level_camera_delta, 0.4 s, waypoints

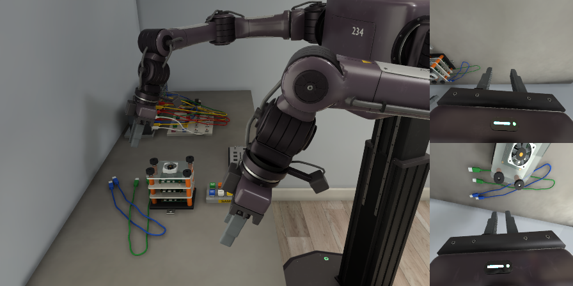R -244 438 848, -36 92 -15, 37 0 -93, 18. L 14 391 430, -37 93 6, -18 -1 -98, 40. Base. Camera 640, -1 47 88, 100 3 0

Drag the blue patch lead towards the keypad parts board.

R561514399500498499500 L500501498500500500500 B500500500
